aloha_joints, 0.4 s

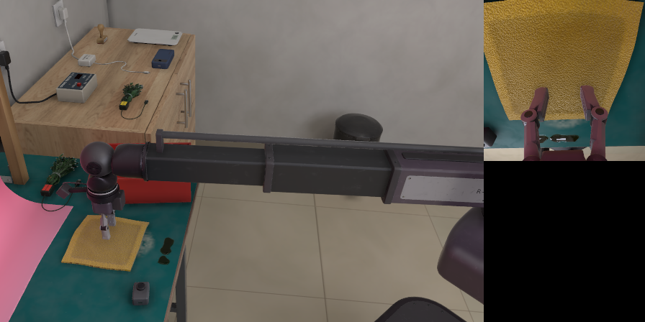R joints -48 234 226 0 -90 2, 674 701 786, 0 0 -100, 72 -70 0, 35. Torso joints 482. Camera -91 1018 1531, 60 -57 -57, -66 -75 6
[-0.842, 0.234, 0.226, 0.003, -1.575, 0.043, 0.50, 0.482]

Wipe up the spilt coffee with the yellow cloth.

[-0.842, 0.234, 0.226, 0.003, -1.575, 0.043, 0.50, 0.476]
